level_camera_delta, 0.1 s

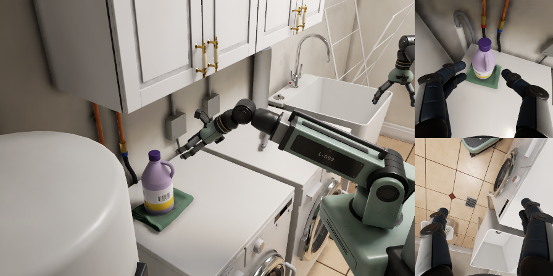R 770 646 1400, 0 100 0, -97 0 25, 126, tips 0 -75 146, 12 74 147, -12 74 147. L -75 629 1029, -73 64 25, 33 1 94, 64, tips 0 41 145, 12 -40 147, -12 -40 146. Camera 931, -1 50 87, 100 1 0

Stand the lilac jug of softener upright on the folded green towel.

R500500500 L502500500500500500501t500500500i500500500m500500500
